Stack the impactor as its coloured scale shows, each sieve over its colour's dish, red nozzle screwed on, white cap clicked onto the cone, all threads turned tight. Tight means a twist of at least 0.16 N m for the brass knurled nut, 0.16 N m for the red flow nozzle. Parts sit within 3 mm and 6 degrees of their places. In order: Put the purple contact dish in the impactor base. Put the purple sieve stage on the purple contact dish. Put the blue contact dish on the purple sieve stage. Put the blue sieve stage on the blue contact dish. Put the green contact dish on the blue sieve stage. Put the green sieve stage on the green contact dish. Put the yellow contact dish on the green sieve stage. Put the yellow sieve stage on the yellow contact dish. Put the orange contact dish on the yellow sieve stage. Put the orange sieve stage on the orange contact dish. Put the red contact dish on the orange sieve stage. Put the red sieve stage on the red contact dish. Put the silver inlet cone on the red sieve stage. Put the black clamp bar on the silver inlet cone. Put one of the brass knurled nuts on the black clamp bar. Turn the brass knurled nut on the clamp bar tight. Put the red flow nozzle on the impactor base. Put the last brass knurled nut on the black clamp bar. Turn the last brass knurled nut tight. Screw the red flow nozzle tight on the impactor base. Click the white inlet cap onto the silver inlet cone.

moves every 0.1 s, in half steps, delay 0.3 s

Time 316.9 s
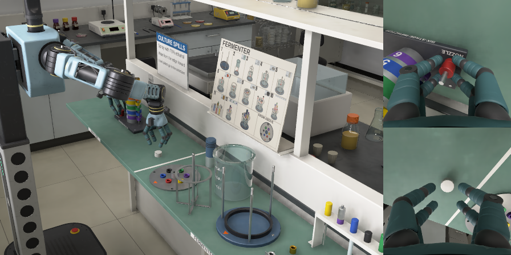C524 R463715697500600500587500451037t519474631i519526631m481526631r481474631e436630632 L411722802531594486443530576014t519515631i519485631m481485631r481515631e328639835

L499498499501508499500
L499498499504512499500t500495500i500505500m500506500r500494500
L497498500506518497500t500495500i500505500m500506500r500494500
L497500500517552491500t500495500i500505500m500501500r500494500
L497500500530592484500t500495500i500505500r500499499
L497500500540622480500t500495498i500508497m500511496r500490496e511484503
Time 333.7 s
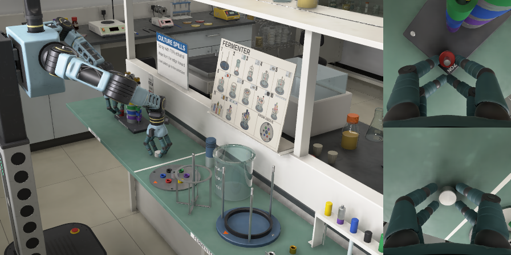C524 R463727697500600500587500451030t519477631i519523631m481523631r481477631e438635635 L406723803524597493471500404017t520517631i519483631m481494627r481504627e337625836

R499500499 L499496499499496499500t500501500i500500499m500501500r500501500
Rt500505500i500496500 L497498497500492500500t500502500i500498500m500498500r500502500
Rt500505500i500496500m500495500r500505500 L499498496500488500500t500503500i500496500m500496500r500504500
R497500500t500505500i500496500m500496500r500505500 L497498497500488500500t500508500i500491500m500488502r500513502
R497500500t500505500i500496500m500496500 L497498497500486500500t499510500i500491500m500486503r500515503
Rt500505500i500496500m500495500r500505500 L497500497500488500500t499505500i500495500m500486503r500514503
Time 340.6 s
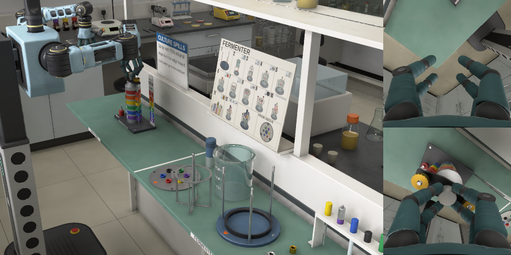C524 R429667785500600500587500451017t519484631i519517631m481517631r481484631e435616708 L371654823499600500470499405036t518526631i519474631m481475631r481525631e297613835

R487486473
R489494475
hold
hold
hold
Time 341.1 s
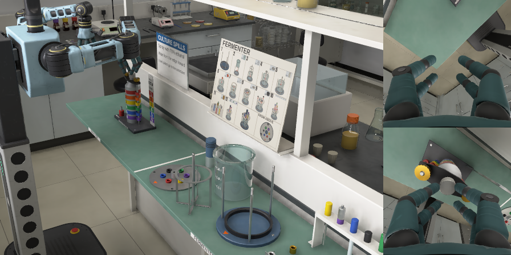C524 R427663782500600501587500451023t519480631i519520631m481519631r481481631e436614706 L371654823499600500470499405036t518526631i519474631m481475631r481525631e297613835

hold
Rt500504500i500496500m500496500r500504500
R500500497
Rt500504500m500496500r500504500
Rt500504500i500496500m500496500r500504500
Rt500504500m500496500r500504500
Rt500504500i500496500m500496500r500504500
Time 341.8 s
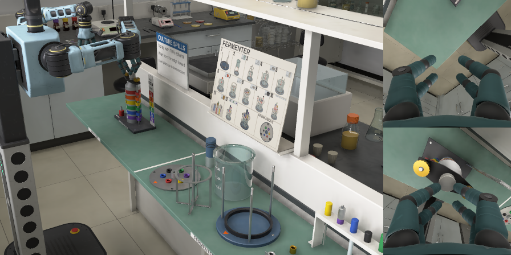C524 R427663781500600500587500451018t519483631i519517631m481517631r481483631e437614705 L371654823499600500470499405036t518526631i519474631m481475631r481525631e297613835

Rt500504500i500496500m500496500r500504500
Rt500504500m500496500r500504500
Rt500504500i500496500m500496500r500504500
Rt500504500m500496500r500504500
Rt500504500i500496500m500496500r500504500
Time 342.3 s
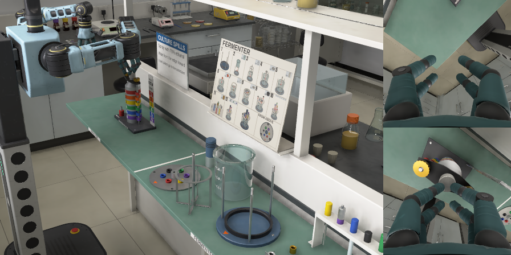C524 R427663781500600500587500451007t519489631i519512630m481511631r481488631e437614705 L371654823499600500470499405036t518526631i519474631m481475631r481525631e297613835

Rt500503500i500496500m500496500r500504500
R499500496m500501500r500499500
Ri500499499m500498499r500502499
R499502496t500504499i500495498m500494498r500506498
Rt500504498
R500502497m500494498
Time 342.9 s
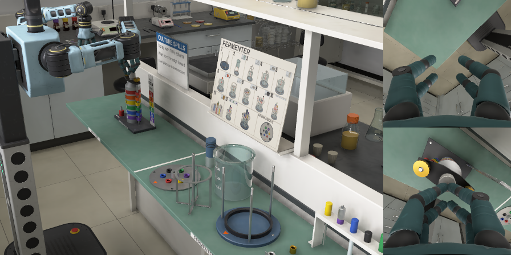C524 R427663781500600500587500451000t519494631i519508631m481507631r481492631e437614705 L371654823499600500470499405036t518526631i519474631m481475631r481525631e297613835

R500502497
R500504497
R499508496
R499512496
R499518496t500512494i500482491m500481490r500518490
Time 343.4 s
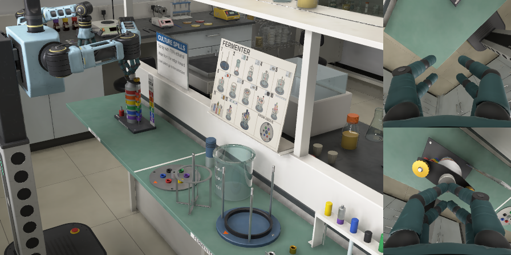C524 R427664781500600500587500451000t519495631i519508631m481506631r481494631e437615705 L371654823499600500470499405036t518526631i519474631m481475631r481525631e297613835

R499522499t500520488i500470481m500469479r500531479
R499526499t500524484i500465474m500465472r500536472
R499528499t500523485i500466475m500465473r500535473
R499530499
R499532499
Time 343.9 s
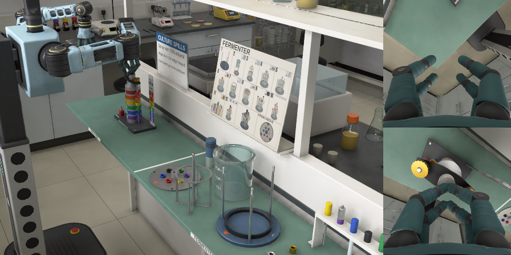C524 R427664781501600501587500451000t519497630i519506630m481505631r481495631e437615704 L370654823499600500470500405036t518526631i519474631m481475631r481525631e297613835

Ri500466476
R499526499
R499514499
R499504499
R499492499
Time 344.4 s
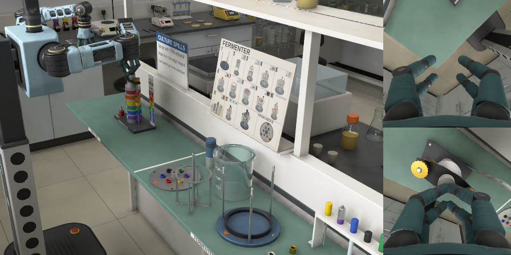C524 R427665781502600502587500450000t519497629i519507629m481504631r481495631e437615704 L370654822499600500470500405036t518526631i519474631m481475631r481525631e297613835

R497486497
R497486497
R497490494499500501500m500466473
Rt500522486
hold
